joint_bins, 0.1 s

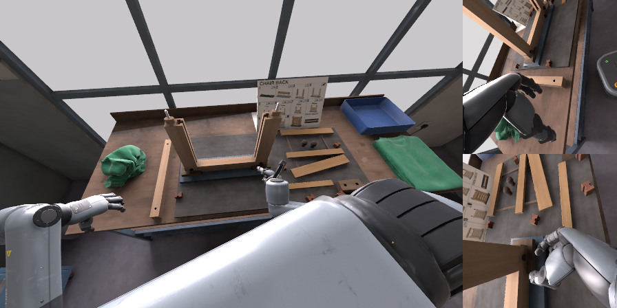R joints -25 57 -42 125 -22 -67 -148, 377 -309 105, 87 10 -48, -28 -69 -66, 20, tips 17 21 123, 26 72 125, 6 43 75, -13 41 66. L joints -13 26 6 129 47 -92 -51, 407 317 175, 3 22 -97, -48 86 18, 80, tips 17 1 123, 28 -94 125, 6 -95 125, -17 -95 121. Torso joints 798. Base. Head -24 55. Camera 117 -29 742, 52 -23 -82, -41 -91 0

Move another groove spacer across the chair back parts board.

122 142 132 120 115 152 132 56 128 128 128 128 128 128 128 128 128 128 128 128 128 128 128 127 128 128 128 213 128 128 128 128 128 128 128 128 128 128 128 128 128 128 128 128 128 128
